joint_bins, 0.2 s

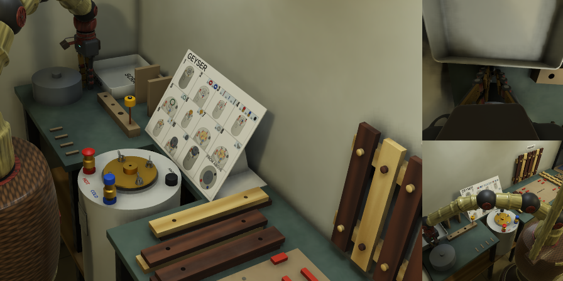R joints -57 58 18 48 0 55 45, 462 660 21, 0 0 -100, 21 -98 0, 14. Torso joints 262. Base. Camera 5 -1181 986, 40 75 -54, 90 -43 7

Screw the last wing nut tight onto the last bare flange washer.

128 121 127 131 128 132 126 21 128 128 128 128
